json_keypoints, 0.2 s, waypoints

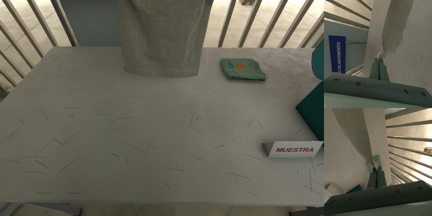R 673 -127 323, 49 -26 -83, 86 0 51, 2. L 671 117 325, 52 0 -86, -86 1 -52, 2. Base. Head 0 50. Camera 214 0 414, 64 0 -77, 0 -100 0
{"right": {"points": [613.4, -95.9, 422.4, 663.3, -126.8, 317.1, 682.0, -126.8, 328.3]}, "left": {"points": [608.8, 117.0, 428.3, 661.2, 116.7, 319.8, 680.0, 116.5, 331.1]}, "base": [0.0, 0.0, 0.000], "head": [0.000, 0.872]}

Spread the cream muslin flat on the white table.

{"right": {"points": [636.2, -92.2, 411.8, 689.7, -126.6, 309.5, 706.5, -126.5, 320.3]}, "left": {"points": [633.0, 116.9, 418.9, 688.8, 116.7, 312.2, 705.7, 116.5, 322.9]}, "base": [0.0, 0.2, 0.000], "head": [0.001, 0.869]}
